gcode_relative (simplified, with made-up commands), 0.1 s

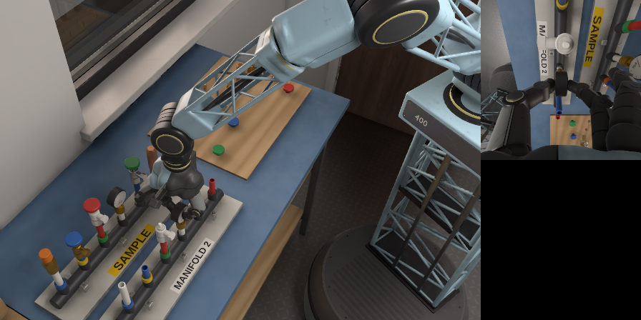R 717 -271 175, 2 -4 -100, 42 -91 5, 15, tips 0 -20 175, 30 95 176, 0 18 177, -30 94 176. Base. Camera 1024 362 1154, -40 -52 -75, -81 59 2

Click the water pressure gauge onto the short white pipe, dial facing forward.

G91 G1 X0.0 Y0.0 Z0.0 A0.0 B0.0 C0.0 S0.1
M100 (thumb) 0.0 -20.7 6.6
M100 (middle) 0.0 25.0 11.7
